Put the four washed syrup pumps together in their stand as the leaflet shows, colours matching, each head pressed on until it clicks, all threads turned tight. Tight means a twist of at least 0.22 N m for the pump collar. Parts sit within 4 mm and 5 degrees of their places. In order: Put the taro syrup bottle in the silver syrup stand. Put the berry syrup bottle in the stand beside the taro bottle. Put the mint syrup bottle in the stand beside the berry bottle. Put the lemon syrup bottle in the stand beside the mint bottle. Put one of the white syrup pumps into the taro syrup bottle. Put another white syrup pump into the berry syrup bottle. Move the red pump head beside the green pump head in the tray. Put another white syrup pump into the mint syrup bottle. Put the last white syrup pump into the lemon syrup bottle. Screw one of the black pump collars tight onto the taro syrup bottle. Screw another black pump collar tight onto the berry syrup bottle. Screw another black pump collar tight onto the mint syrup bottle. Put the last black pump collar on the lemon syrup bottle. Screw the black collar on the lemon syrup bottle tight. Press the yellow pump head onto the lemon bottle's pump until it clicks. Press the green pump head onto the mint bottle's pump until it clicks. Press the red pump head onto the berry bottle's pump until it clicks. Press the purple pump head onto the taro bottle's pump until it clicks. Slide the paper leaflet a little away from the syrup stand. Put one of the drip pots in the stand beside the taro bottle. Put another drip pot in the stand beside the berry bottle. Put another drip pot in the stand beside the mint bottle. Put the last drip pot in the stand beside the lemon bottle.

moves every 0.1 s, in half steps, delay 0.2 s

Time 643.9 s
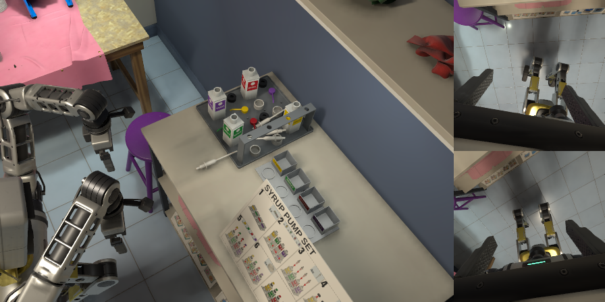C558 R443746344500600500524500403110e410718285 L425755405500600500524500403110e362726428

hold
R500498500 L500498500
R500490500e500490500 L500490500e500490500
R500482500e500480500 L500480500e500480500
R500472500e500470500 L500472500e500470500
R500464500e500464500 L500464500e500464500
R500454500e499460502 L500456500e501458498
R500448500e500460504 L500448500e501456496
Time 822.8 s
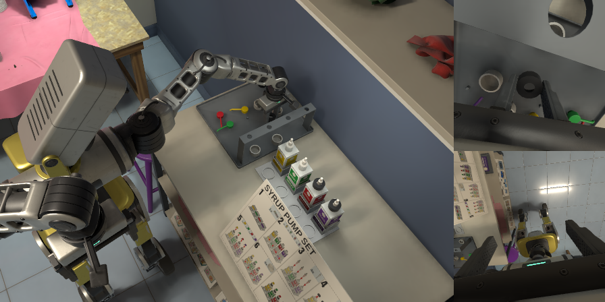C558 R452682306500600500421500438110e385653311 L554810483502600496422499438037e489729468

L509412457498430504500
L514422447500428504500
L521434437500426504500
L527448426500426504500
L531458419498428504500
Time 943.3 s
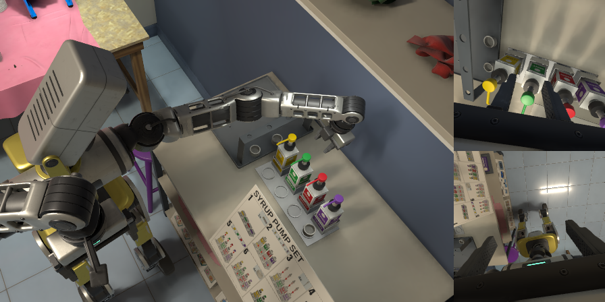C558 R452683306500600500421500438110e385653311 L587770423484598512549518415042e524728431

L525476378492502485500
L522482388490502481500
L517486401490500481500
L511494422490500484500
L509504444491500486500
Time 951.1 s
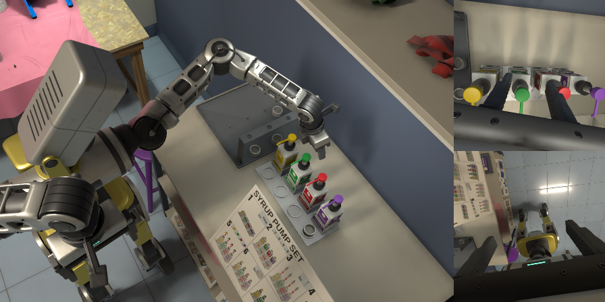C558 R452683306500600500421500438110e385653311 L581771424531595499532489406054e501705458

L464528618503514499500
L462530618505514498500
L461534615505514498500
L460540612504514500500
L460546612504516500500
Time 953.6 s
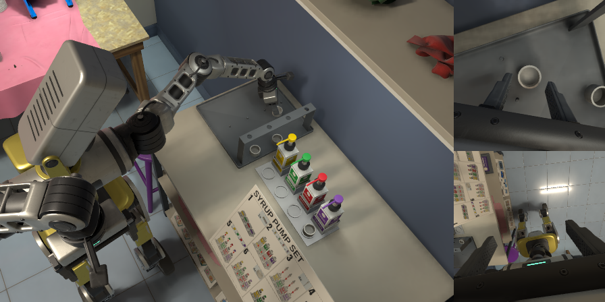C558 R452683306500600500421500438110e385653311 L562817500534594499498500400054e485734469

L506514501
hold
hold
hold
L500500500500500500460
L500500500500500500460
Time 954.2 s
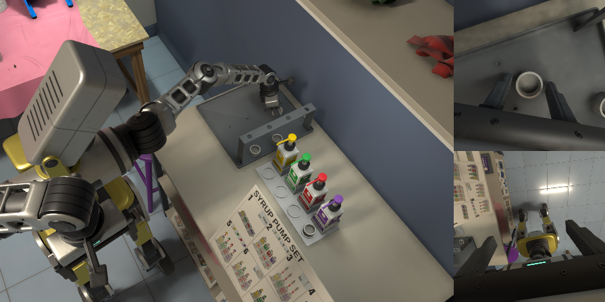C558 R452682306500600500421500438110e385653311 L564822500534594500498500400054e489740466

L500500500500500500460
L500500500500500500490
L500500500500500500490
L500500500500500500490
L498492499
L498478499e488488510
L497462494500498500500e476476517
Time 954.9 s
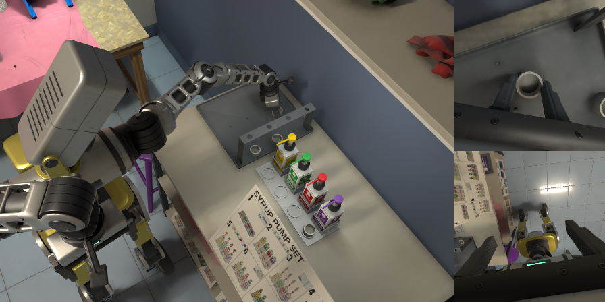C558 R452683306500600500421500438110e385653311 L564822500534594500498500400039e489740466

L492448485502496501500e470452523
L483436471504494502500e464426526
L476426456504492500500
L470418444506490501500
L466412435508488502500
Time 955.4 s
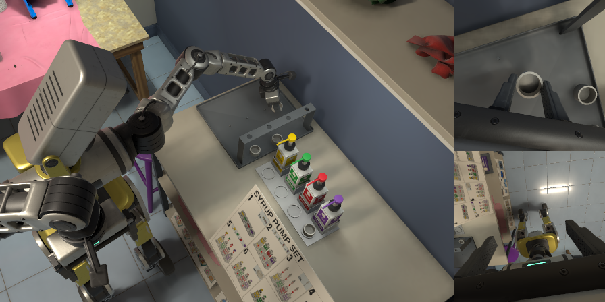C558 R452683306500600500421500438110e385653311 L561809495533594503502502400039e482729471

L464414425508486502500
L464420416508486502500
L466432408506486501500
L471448399504486500500e490442481
L476468391504486500500e505462482
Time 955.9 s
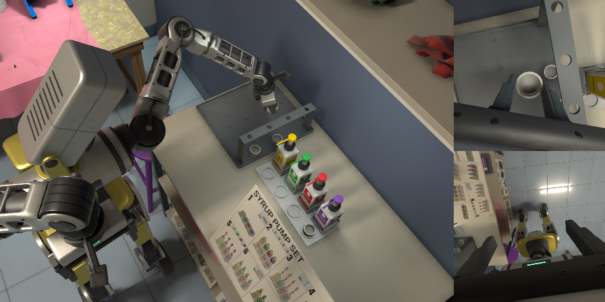C558 R452683306500600500421500438110e385653311 L552787476532594514513511401039e473701471

L481488384504486497500e522478484
L484512383502486496500e542498488
L486534387502486496500
L492552393501486498500
L502564400499484497500
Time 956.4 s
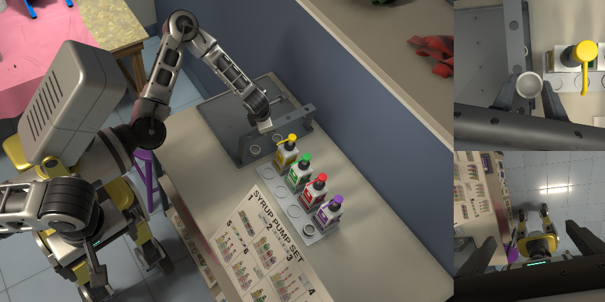C558 R452682306500600500421500438110e385653311 L546783446531592522526514404039e476692466

L513572405498484499500
L522578410497484501500
L532578413496482503500
L542576418495484504500
L553566419495486504500
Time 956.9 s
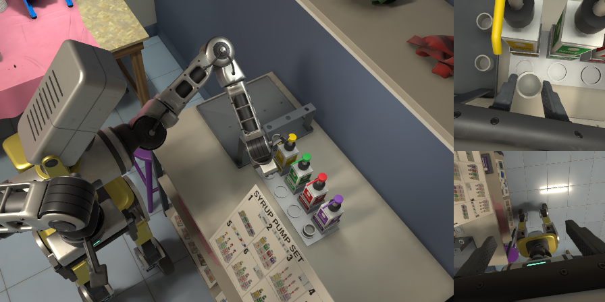C558 R452682306500600500421500438110e385653311 L549801420528593526539514409039e501707459

L564552420495490502500
L566538424491494495500
L563524434485498490500
L555514450486500488500
L540510467489502490500
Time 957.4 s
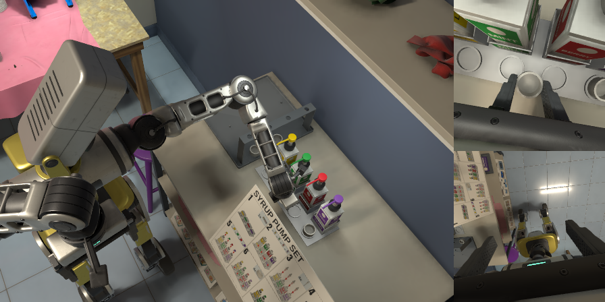C558 R452683306500600500421500438110e385653311 L564816399524594523549509413039e518727442

L523508482494502495500
L510504494
L503500499498500499500
hold
hold
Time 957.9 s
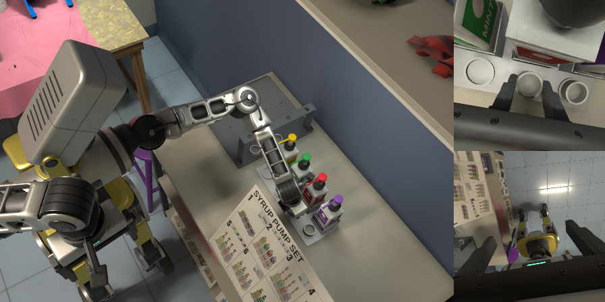C558 R452682306500600500421500438110e385653311 L572818393530594517548500412039e521732437

L499508502
L498516504
L499518502
L500514500
L500508500
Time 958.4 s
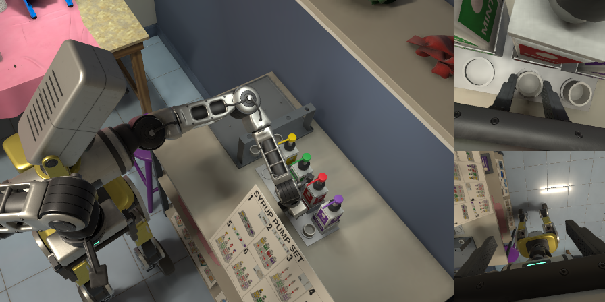C558 R452683306500600500421500438110e385653311 L571820393530594516548500412039e521732437

hold
hold
L500502500500500500515
hold
hold
hold
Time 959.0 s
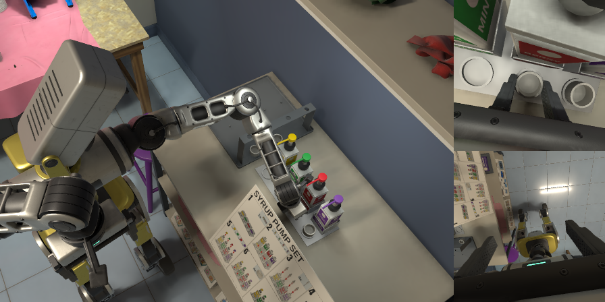C558 R452683306500600500421500438110e385653311 L571821393530594516548500412045e521733436

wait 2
L500498500
L495484497
L490470497
L484466501498500499500
L476468508495498497500
L462472525488496494500
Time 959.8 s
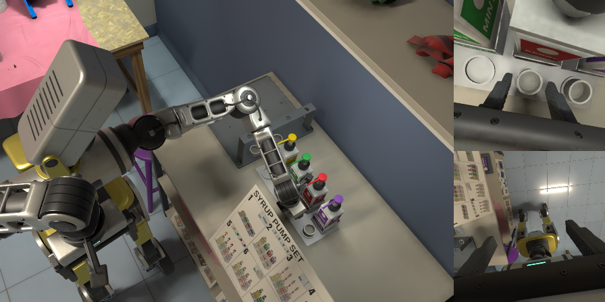C558 R452683306500600500421500438110e385653311 L570818393530594516548500412054e520732438

L448474548480494492500
L435470565472490492500e435418577
L428462573469484495500e421410574
L426448574465472502500e407408567
L430438574463462510500e397408555
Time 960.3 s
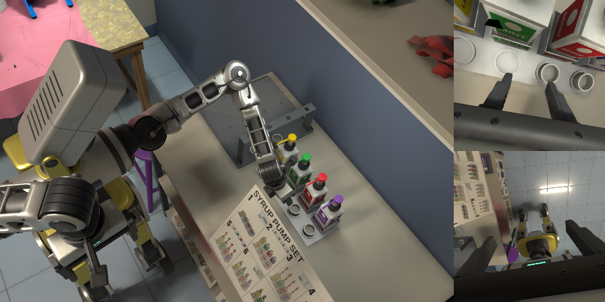C558 R452683306500600500421500438110e385653311 L559810402535594504552485416054e511717451

L441434575463456519500e391426545
L453432577463452524500e381460547
L465436581461450527500e382494545
L473442583460450529500e395516538
L485452589460450529500
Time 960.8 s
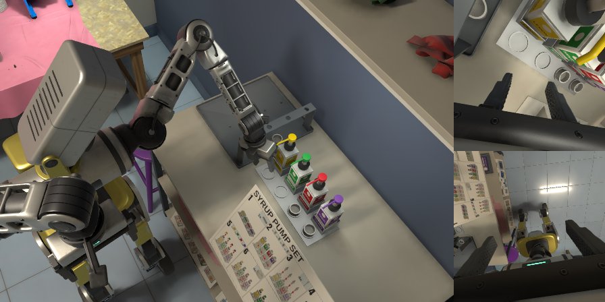C558 R452683306500600500421500438110e385653311 L542794422528595485579469447054e483697466

L498464596458448528500
L506484602459446524500
L510502602461444518500
L513524597465442511500
L518542588468440506500e487572511
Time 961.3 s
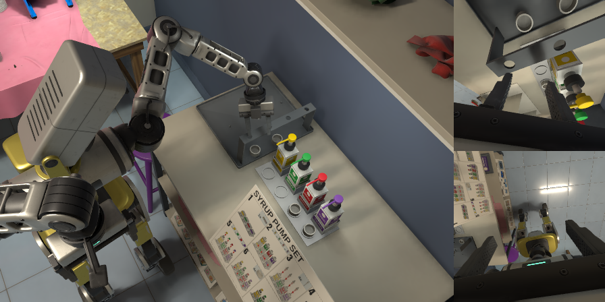C558 R452683306500600500421500438110e385653311 L539783447518590460598481502054e463705474

L523560568469440500500e482584509
L528572550471438496500
L530576533475438492500
L531576523477440488500
L527566514481448488500
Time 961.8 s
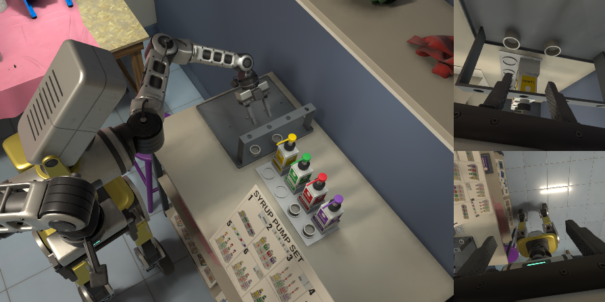C558 R452682306500600500421500438110e385653311 L544795468540576449582495557054e459724476

L523552507487460491500
L521538498494476495500e503528495
L522526491e517514498
L515512492
L506504497
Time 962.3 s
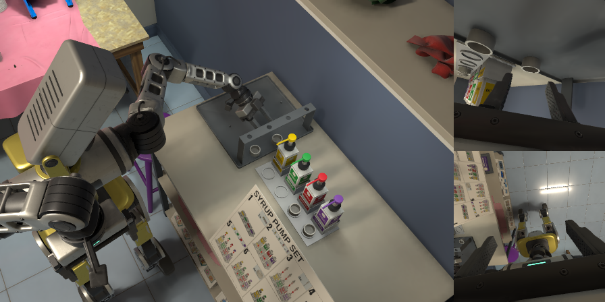C558 R452682306500600500421500438110e385653311 L551811471566564460552501585054e455740474

hold
hold
L510510494
L523520487
L532528483
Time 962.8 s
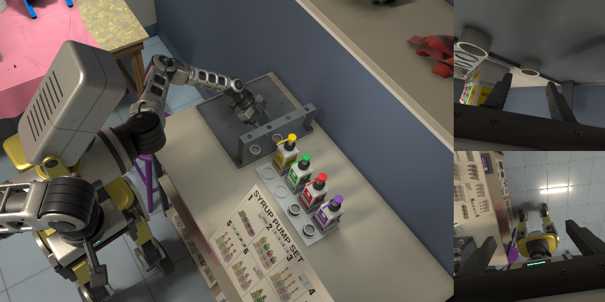C558 R452682306500600500421500438110e385653311 L553813470566564461551500586054e457741474

L532530483
L526526484
L520518488
L510510494
hold
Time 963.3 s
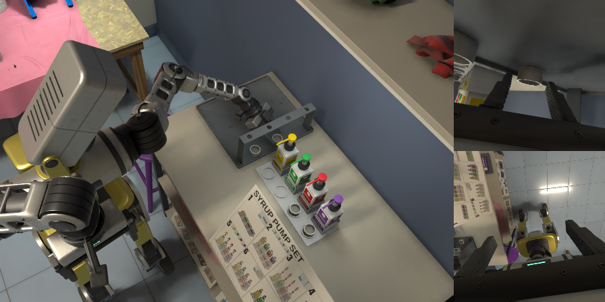C558 R452683306500600500421500438110e385653311 L561820465566564460552500586054e464747472

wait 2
L500500500500500500460
L500500500500500500460
L500500500500500500460
L500500500500500500490
L500500500500500500490
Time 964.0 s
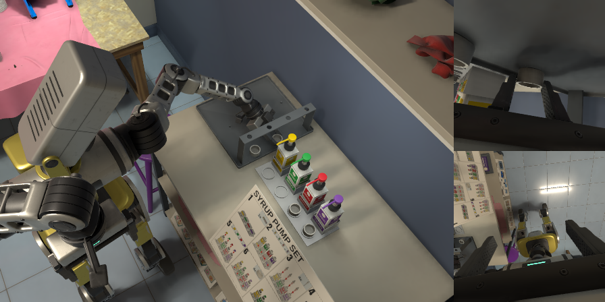C558 R452682306500600500421500438110e385653311 L561821465566564460552500586039e466748471

L500500500500500500490
L500492500
L500476500
L491460504504514497500
L478448509507534490500
L468446510510552485500
L460448511511564483500
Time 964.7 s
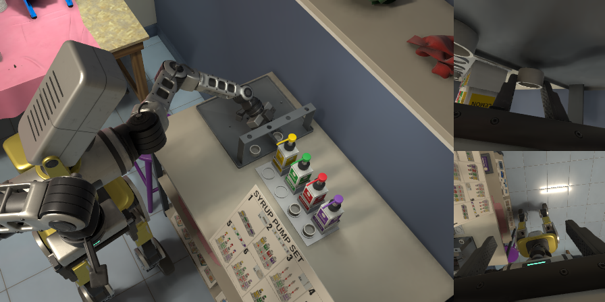C558 R452683306500600500421500438110e385653311 L561816465565564459555499584039e465745472

L457454509512570481500
L455458508512570481500
L455460508515570481500
L458460507515570481500
L460460504513570480500
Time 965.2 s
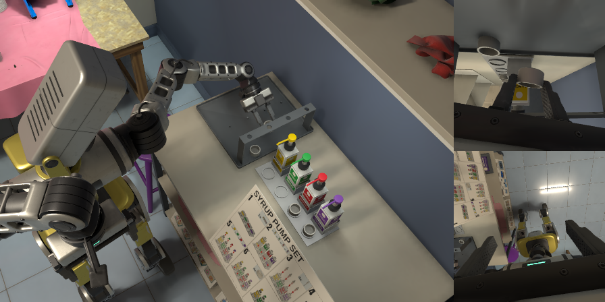C558 R452683306500600500421500438110e385653311 L550803468544561434589480541039e467743472

L462460499513570480500
L465460493513570480500
L470462489513570480500
L474464484511570479500
L478464477510570480500
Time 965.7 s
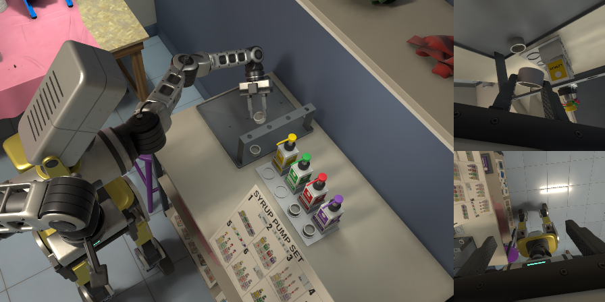C558 R452683306500600500421500438110e385653311 L540792469510565425589461478039e476737472

L482466473510568480500e512464499
L487470469509568478500e509466500
L490474468507568477500e507468499
L493478465507568477500e510460498
L495484461509568478500e507464499
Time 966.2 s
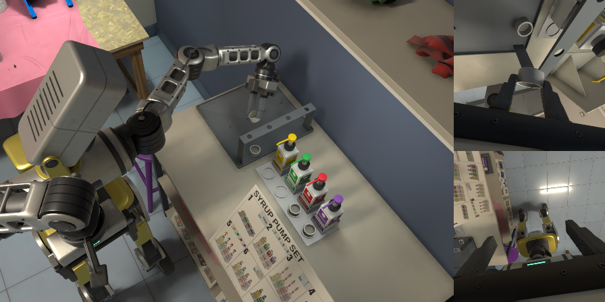C558 R452682306500600500421500438110e385653311 L534783463478574436548452427039e480729472

L499488459508568475500e508476497
L501492460508568475500
L501494458507568477500
L503498459507568477500
L505502460507568477500
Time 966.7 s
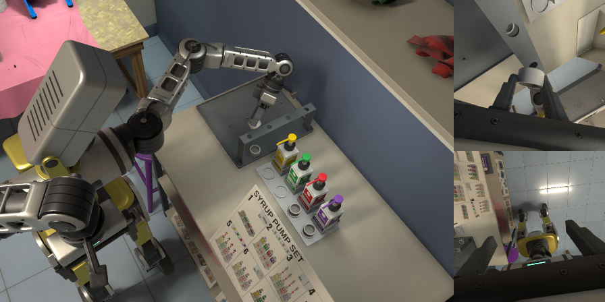C558 R452683306500600500421500438110e385653311 L533779453463585463484455412039e482721471

L505506460508568475500
L506508458508566475500
L507512461509566478500e505502498
L508518463509568478500e505504498
L509524464509568478500e505500498
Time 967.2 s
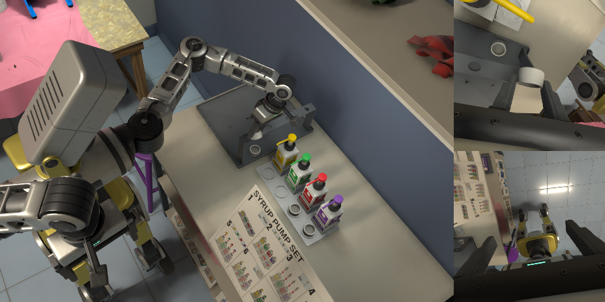C558 R452683306500600500421500438110e385653311 L534780442469595493426471439039e484719471

L509526466511568479500e509496496
L512528468511568479500e508500497
L517530471511568479500
L525532470511568479500
L530534473513568480500
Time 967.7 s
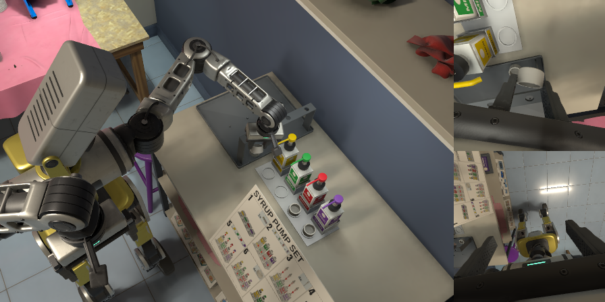C558 R452683306500600500421500438110e385653311 L536786432492599515400493495039e486719470

L537532472513568480500
L539532473513568480500e519498490
L540536471514568478500e519502490
L542538470516566474500e523502487
L545544469519564472500e533504479
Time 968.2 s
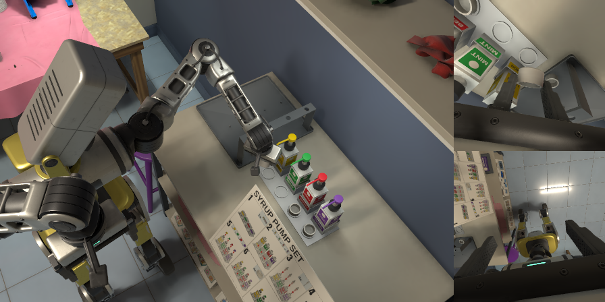C558 R452683306500600500421500438110e384653311 L545795425523595522417507556039e491717467

L547550466524560467500e548510468
L542556466527550465500e561522457
L540558467528536463500e577528438
L533552472525524465500
L520540479517514475500
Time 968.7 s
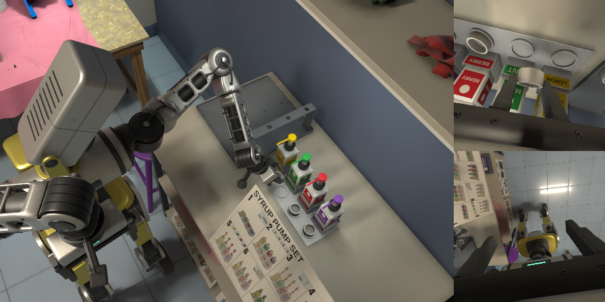C558 R452682306500600500421500438110e385653311 L557808416558580517463508593039e502720460

L511524488510506485500
hold
hold
hold
hold
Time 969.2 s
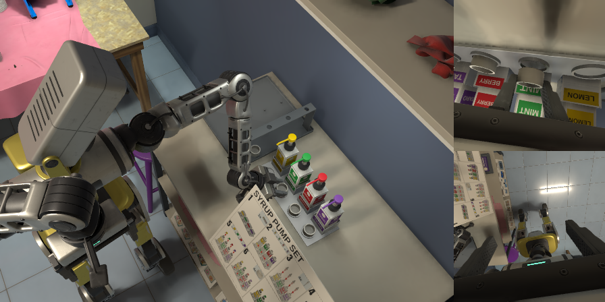C558 R452683306500600500421500438110e385653311 L561817411574564518476500597039e515726447

L502508501
L501516503
L501518503
L501516503
L500510500
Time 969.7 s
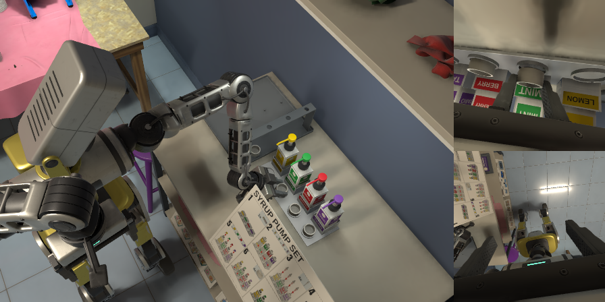C558 R452683306500600500421500438110e385653311 L562819412574564519476500597039e515727446

hold
hold
L500502500500500500515
hold
hold
hold
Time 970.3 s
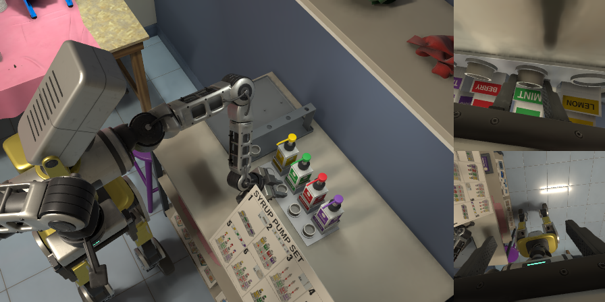C558 R452683306500600500421500438110e385653311 L562820412574564519476500597051e516728445

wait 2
L496498498
L486488497
L473476495500498500500
L461462502496484500500
L453452512488468501500
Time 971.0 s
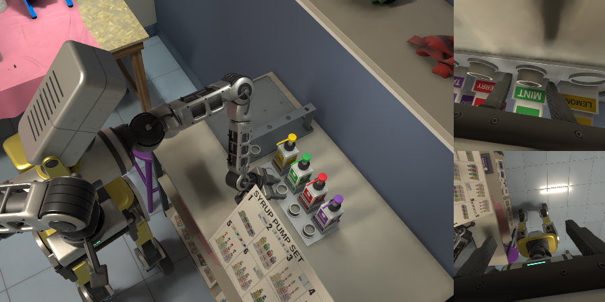C558 R452683306500600500421500438110e385653311 L560819411574564519475500597054e516727445

L454448524482452500500
L458452534479440501500
L464458540479434501500
L468460540479432501500
L471464539479430501500
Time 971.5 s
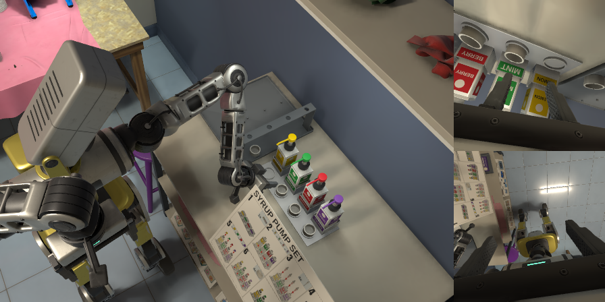C558 R452683306500600500421500438110e385653311 L548806417563568537440512579054e511723452

L471466539481430502500
L474466538483432502500
L474466534483432502500e474502525
L475468532483430502500e474506520
L475470530485430503500e476506519
